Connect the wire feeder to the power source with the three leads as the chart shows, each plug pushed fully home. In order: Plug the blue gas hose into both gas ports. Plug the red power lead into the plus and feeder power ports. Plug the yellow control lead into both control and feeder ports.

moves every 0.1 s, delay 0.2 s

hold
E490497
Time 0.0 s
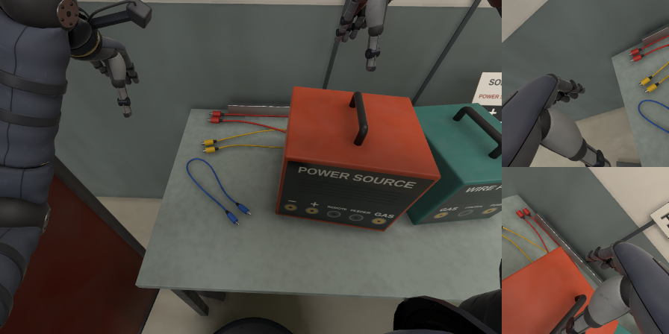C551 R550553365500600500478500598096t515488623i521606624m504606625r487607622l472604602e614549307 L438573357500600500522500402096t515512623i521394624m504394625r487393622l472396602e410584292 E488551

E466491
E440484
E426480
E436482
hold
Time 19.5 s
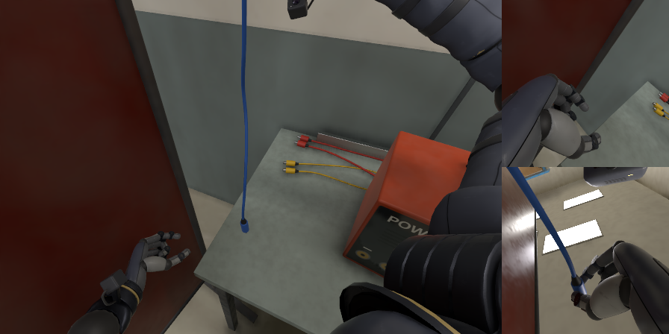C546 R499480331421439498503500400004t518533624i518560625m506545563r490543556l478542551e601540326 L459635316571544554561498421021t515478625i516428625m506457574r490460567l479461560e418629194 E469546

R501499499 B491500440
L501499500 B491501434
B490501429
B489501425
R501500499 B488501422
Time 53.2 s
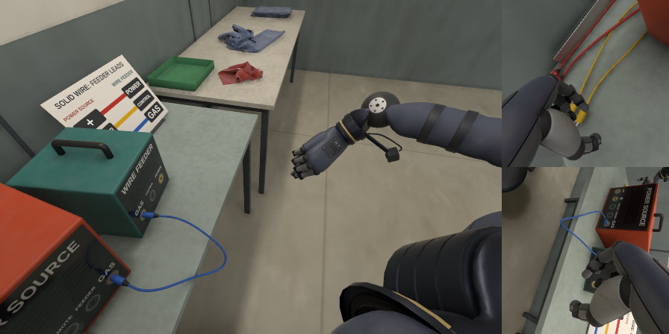C546 R534612359459577548437515423022t515521624i515573626m506543574r490540566l479539559e621559302 L343633204505599489591491458023t515479624i516427626m507456574r490460566l479461560e422615158 E469546

L505500471500496499500 B505500480
R498500500 L506500472500496500500 B505500481
R499500500500499500500 L507500472500496500500 B505500482
R499500500 L507500473500496500500 B505500482
R499500501 L506500475499496500500 B504500483
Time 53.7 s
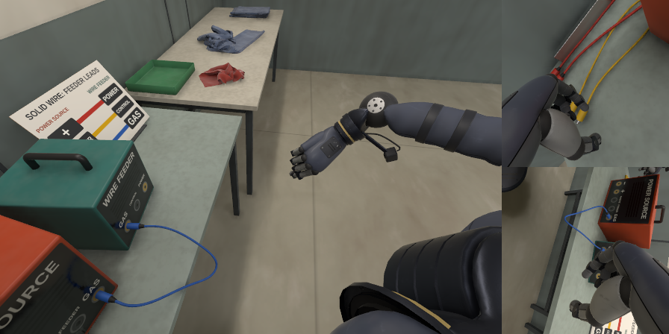C546 R533612360459577548438515423022t515521624i515573626m506543574r490540566l479539559e620559303 L346633188506599490594491466023t515479624i516427626m507456574r490460566l479461560e431615153 E469546

R498500500 L506500477499496500500 B504500484
R498499500 L507500477500497500500 B504500485
R498499500 L507500478500497500500 B504500485
R498500501500499500500 L506500480500497500500 B503500487
R498500501 L506500481500497500500 B503500488
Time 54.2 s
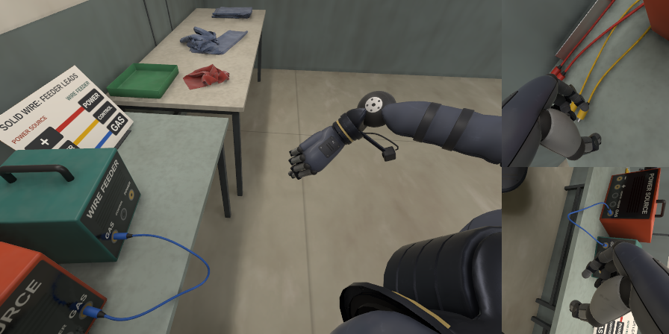C546 R532612360458577548438515423022t515521624i515573626m506543574r490540566l479539559e620559303 L350633175507599490596491472023t515479624i516427626m507456574r490460566l479461560e439615151 E469546

R497500500 L506501482500497500500 B503500489
L506500484500497500500 B503500489
R498500500 L506500486500497499500 B502500491
R498500501500499500500 L505500487 B502500492
R497500501 L504500487499498500500 B502500493
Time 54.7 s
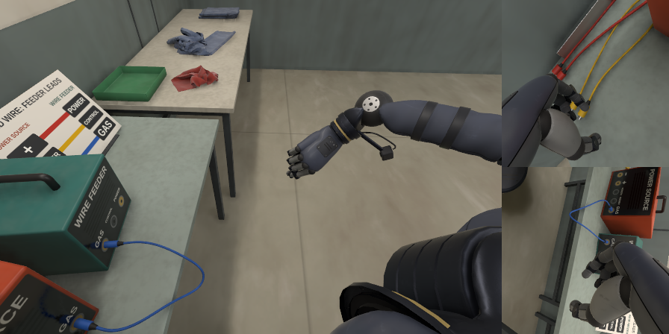C546 R531612360458577547439515422022t515521624i515573626m506543574r490540566l479539559e619558304 L353633166507599491597491478023t515479624i516427626m507456574r490460566l479461560e444615149 E469546

R497500500 L504500489 B502500494
R497500500 L504500492500499500500 B501500496
R498500500 L503500493500499500500 B501500497
R498500500500499500500 L502500494500499500500 B501500498
R498500501 L501500495500499500500
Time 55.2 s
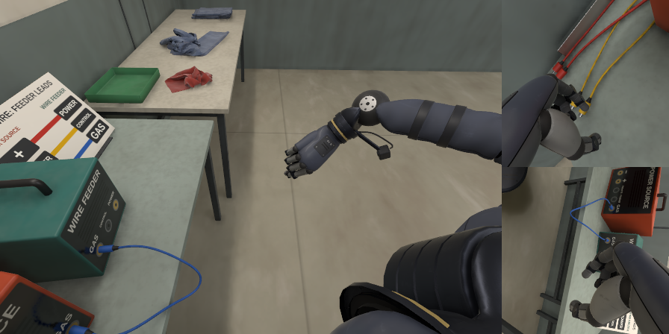C546 R529612360458577547440515422022t515521624i515573626m506543574r490540566l479539559e619558306 L356633161508599490598491480023t515479624i516427626m507456574r490460566l479461560e447614148 E469546

R497500501 L501500497
L501500498
R498499500 L501500498500499500500
hold
R500500500 L500500500500500500500
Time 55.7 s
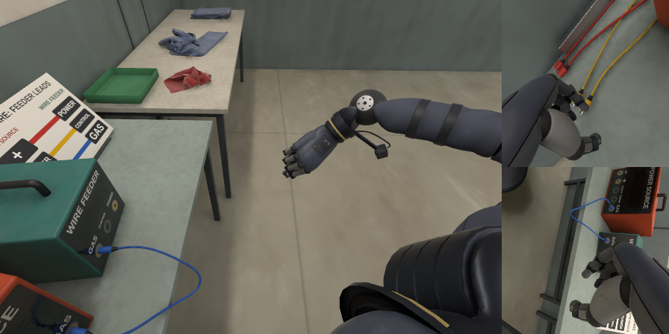C546 R528612360457577547440515421022t515521624i515573626m506543574r490540566l479539559e618557307 L356633159508599491598491481023t515479624i516427626m507456574r490460566l479461560e448614148 E469546

hold
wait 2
L488503499496500501500
L473508498492499502500
L460512497489498503500
L453514496487498504500
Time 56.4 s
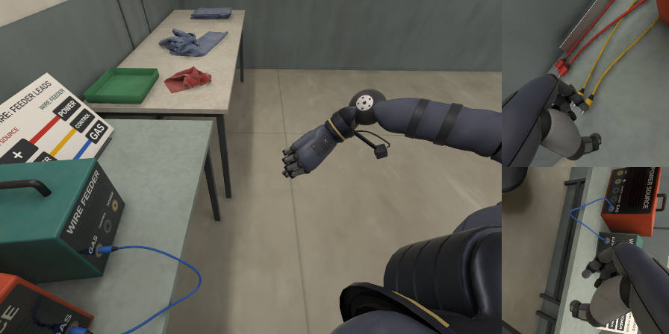C546 R528612360457577547440514421022t515521624i515573626m506543574r490540566l479539559e618557307 L352634158507599487598491482023t516479624i516427626m507456574r490460566l479461560e443613148 E469546

L450514496486498504500
L449515496486498504500
L449515496486498505500
L449515496485498505500
L449515496485498505500
